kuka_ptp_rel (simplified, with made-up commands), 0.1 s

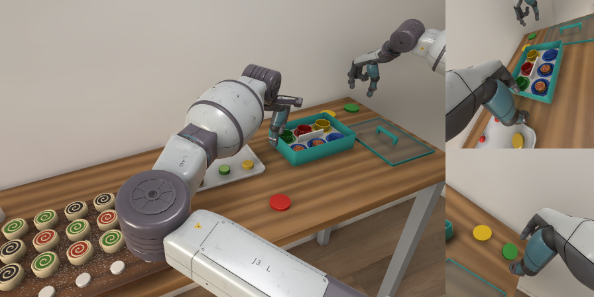R joints 136 59 -89 80 -100 66 -157, 901 -461 107, 0 0 -100, 100 0 0, 41, tips 22 15 153, 21 101 155, 9 54 92. L joints 137 36 -91 96 94 -58 10, 801 -5 106, 0 -1 -100, -62 78 -1, 32, tips 21 -22 153, 21 -94 154, 8 -54 93. Torso joints 291. Camera 103 527 676, 73 -36 -58, -47 -88 -5

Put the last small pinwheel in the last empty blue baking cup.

R: PTP_REL {A1 -0.16, A2 -0.07, A3 -0.06, A4 -0.11, A5 -0.01, A6 -0.13, A7 -0.02}
R: GRIP(41.5)
L: PTP_REL {A1 -0.75, A2 2.26, A3 0.67, A4 -0.77, A5 2.05, A6 -0.61, A7 -4.34}
SET_torso({t1 1.2})
